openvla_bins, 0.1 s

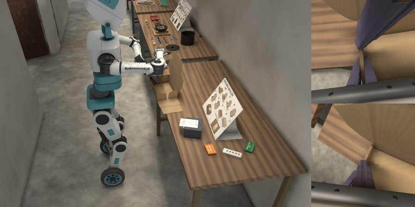R 46 -238 2209, 6 53 85, 49 73 -49, 0. L 16 -184 2246, 54 59 60, 23 58 -78, 9. Base. Camera 2039, -1 -80 -60

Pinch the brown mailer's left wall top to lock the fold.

128 132 129 128 128 128 7 128 128 128 128 128 128 16 128 128 128
